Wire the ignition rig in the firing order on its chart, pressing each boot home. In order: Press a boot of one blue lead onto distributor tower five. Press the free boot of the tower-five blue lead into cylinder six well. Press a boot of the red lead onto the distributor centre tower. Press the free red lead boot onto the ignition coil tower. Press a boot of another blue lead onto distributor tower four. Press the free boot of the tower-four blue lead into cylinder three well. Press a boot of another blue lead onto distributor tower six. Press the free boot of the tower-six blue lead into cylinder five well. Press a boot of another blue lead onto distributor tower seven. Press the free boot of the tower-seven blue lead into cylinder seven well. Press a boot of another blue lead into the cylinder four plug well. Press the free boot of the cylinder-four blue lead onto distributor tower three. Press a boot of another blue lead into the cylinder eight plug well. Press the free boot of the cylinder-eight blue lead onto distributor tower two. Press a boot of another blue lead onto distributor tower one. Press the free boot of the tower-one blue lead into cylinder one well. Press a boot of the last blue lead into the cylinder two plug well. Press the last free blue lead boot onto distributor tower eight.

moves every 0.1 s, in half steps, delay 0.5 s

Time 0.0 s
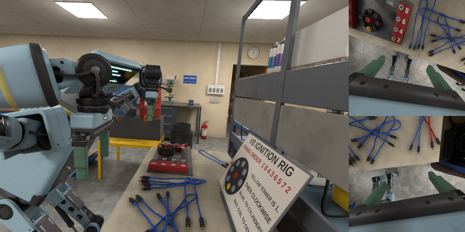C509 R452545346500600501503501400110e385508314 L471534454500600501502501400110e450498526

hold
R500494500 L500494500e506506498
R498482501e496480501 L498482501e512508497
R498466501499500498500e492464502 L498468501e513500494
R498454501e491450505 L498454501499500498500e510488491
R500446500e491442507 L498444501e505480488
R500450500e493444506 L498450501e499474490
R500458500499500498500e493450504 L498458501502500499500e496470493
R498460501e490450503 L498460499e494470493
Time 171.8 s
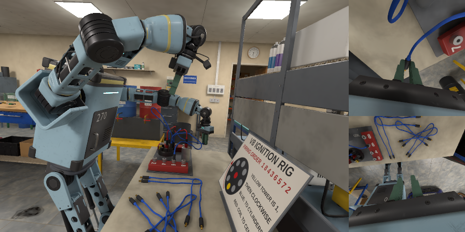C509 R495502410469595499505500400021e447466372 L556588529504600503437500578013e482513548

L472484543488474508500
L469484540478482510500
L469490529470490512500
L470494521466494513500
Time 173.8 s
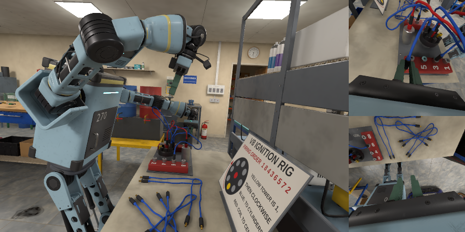C509 R495502410469595499505500400021e447466372 L530580551481559421403500524013e467525582

L456510460484494502500e463500533
L462514469488496503500
L469518479494498502500
L483512490
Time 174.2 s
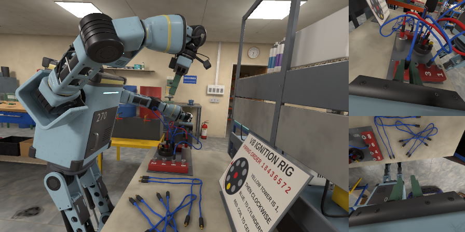C509 R495502410469595499505500400021e447466372 L520580550482542411402500520013e458528592

L495504497
hold
hold
hold
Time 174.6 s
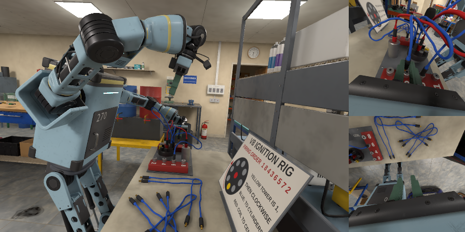C509 R495502410469595499505500400021e447466371 L510582542485531406401500516013e450529600

hold
hold
hold
hold
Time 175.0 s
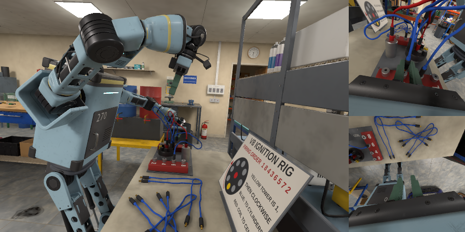C509 R495502410469595499505500400021e447466372 L508583540485531406401500515013e449529600

hold
hold
hold
hold
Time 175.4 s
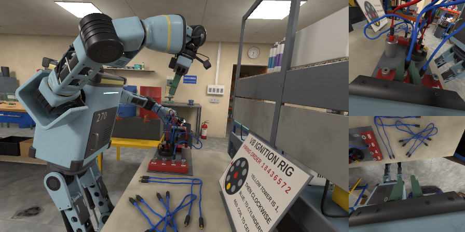C509 R495502410469595499505500400021e447466372 L508583540485531406401500515013e449529600

hold
L499508498
L499518498
L499520498
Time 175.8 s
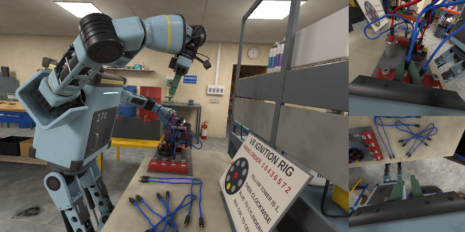C509 R495502410469595499505500400021e447466372 L508583540485531406401500515013e449529600

L502518499
L500516500
L500518500
L500522500
L500524500
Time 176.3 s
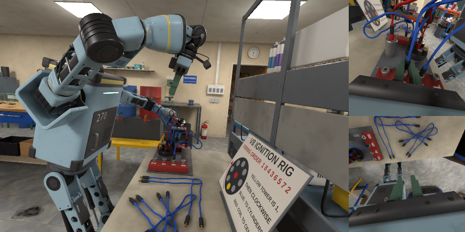C509 R495502410469595499505500400021e447466372 L508585540485531406401500516013e449530600

hold
hold
L500504500
L500498500
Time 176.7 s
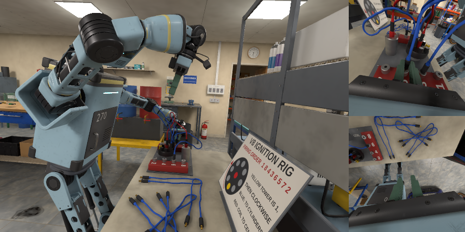C509 R495502410469595499505500400021e447466372 L508588540485530406401500515013e450532598

L500496500
hold
hold
hold
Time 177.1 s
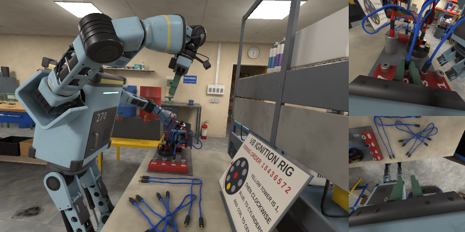C509 R495502410469595499505500400021e447466372 L508590540485529405401500516013e451534597

R500530500501506502500 L500496500500500500510
R502562499499512504500 L499496504500500500508
R502574499500524506500 L503492526
R502568499502532508500e505526482 L508484552
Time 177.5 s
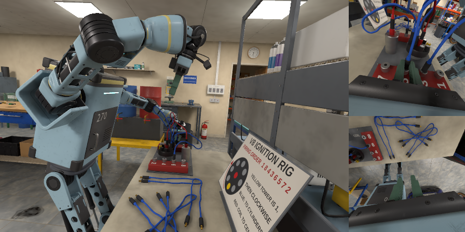C509 R495502410469595499505500400021e447466371 L508590540485531406401500516013e450533598

R502562501503536510500e504524484 L511476570
R502560501503536510500e506528484 L511472576
R502562499503536510500e502532479 L512462567
R502556499503536510500e497524480 L518442551504500499500
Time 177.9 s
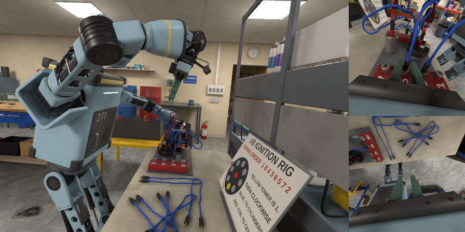C509 R495509410468595500500500400021e448469370 L508589540485531406401500515021e450532598

R500556500505536509500 L519434530513500496500
R502560499505536509500 L518432514524500496500
R502558499507536509500 L518428505528500496500
R502560499506536507500 L518430503528500496500
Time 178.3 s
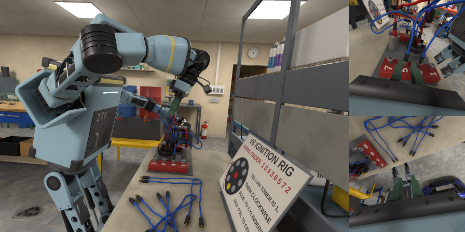C509 R495523410462592510474500403021e449475366 L510585554485531406401500515021e451531598

R502558499506536507500 L518430503528500496500
R500558500508536506500e487542468 L518430503528500496500
R500558500508536506500e485544467 L518430505530500496500
R501558498508536506500e484538471 L518432505530500496500
